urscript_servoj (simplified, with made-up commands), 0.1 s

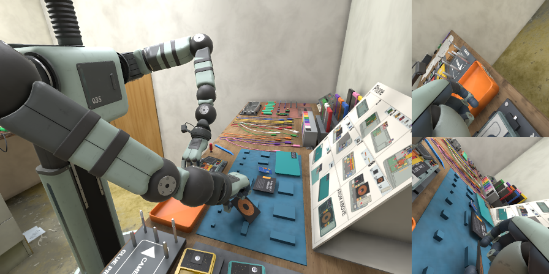R joints 100 34 35 89 -17 -12 -89, 548 -90 32, 15 29 -94, 40 86 33, 19, tips 14 18 90, 14 61 92, 6 37 62, -8 34 55. L joints 106 21 41 109 3 -11 -99, 393 -8 32, -1 -10 -100, 9 99 -10, 28, tips 13 -11 91, 13 -67 92, 5 -37 62, -9 -34 56. Torso joints 721. Base. Camera 614 -508 381, -29 88 -38, 95 29 -6
right: servoj([1.7404, 0.5922, 0.6119, 1.5575, -0.2900, -0.2146, -1.5461])
right: rq_move(196)
right: set_thumb([0.014, 0.018, 0.090])
right: set_index([0.014, 0.061, 0.092])
right: set_middle([0.006, 0.037, 0.062])
right: set_ring([-0.008, 0.034, 0.055])
left: servoj([1.8544, 0.3752, 0.7205, 1.9020, 0.0562, -0.1860, -1.7281])
left: rq_move(165)
left: set_thumb([0.013, -0.011, 0.091])
left: set_index([0.013, -0.067, 0.092])
left: set_middle([0.005, -0.037, 0.062])
left: set_ring([-0.009, -0.034, 0.056])
set_torso([0.721])
set_base([0.000, 0.000, 0.0000])

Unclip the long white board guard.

right: servoj([1.7112, 0.6730, 0.6314, 1.5820, -0.4071, -0.2426, -1.5919])
right: rq_move(164)
right: set_thumb([0.012, 0.011, 0.090])
right: set_index([0.013, 0.068, 0.092])
set_base([0.000, 0.000, 0.0005])
